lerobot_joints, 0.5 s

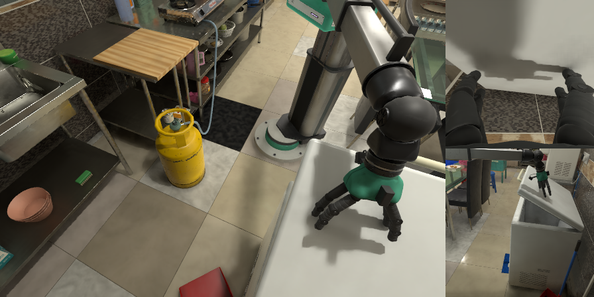R joints -60 250 289 1 -69 -90, 598 959 1004, 16 31 -94, -87 50 2, 126, tips 18 -74 147, 18 79 144, -18 74 147, -18 -74 147. Torso joints 903. Camera 926 1027 1482, -21 -59 -78, -94 34 0
{"j1.pos": -60.0, "j2.pos": 249.9, "j3.pos": 289.1, "j4.pos": 1.1, "j5.pos": -69.5, "j6.pos": -90.3, "grip.pos": 100, "thumb_x.pos": 18.4, "thumb_y.pos": -73.9, "thumb_z.pos": 146.7, "index_x.pos": 18.4, "index_y.pos": 79.1, "index_z.pos": 144.3, "middle_x.pos": -18.4, "middle_y.pos": 73.7, "middle_z.pos": 146.7, "ring_x.pos": -18.4, "ring_y.pos": -73.7, "ring_z.pos": 146.7, "t1.pos": 903.4}

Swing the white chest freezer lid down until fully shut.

{"j1.pos": -60.0, "j2.pos": 250.1, "j3.pos": 289.2, "j4.pos": 1.1, "j5.pos": -69.6, "j6.pos": -90.4, "grip.pos": 96, "thumb_x.pos": 18.4, "thumb_y.pos": -73.8, "thumb_z.pos": 146.7, "index_x.pos": 18.4, "index_y.pos": 67.5, "index_z.pos": 149.0, "middle_x.pos": -18.4, "middle_y.pos": 73.6, "middle_z.pos": 146.7, "ring_x.pos": -18.4, "ring_y.pos": -73.6, "ring_z.pos": 146.7, "t1.pos": 845.4}
